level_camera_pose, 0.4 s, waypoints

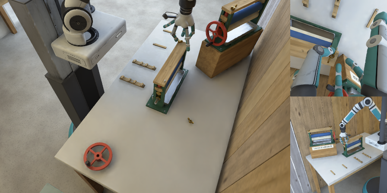R 198 691 915, -1 100 0, 88 1 48, 42, tips 0 -30 148, 112 -36 130, 17 23 147, -17 23 146, -113 -37 129. Base. Camera 928, 0 80 59, 100 0 0
R550673479499600500588501548042t500500500i500500500m500500500r500500500l500500500 B500500500

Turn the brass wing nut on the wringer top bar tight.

R557673480500600500581500559041t500501500i502499498m500499499r500501500 B500500501
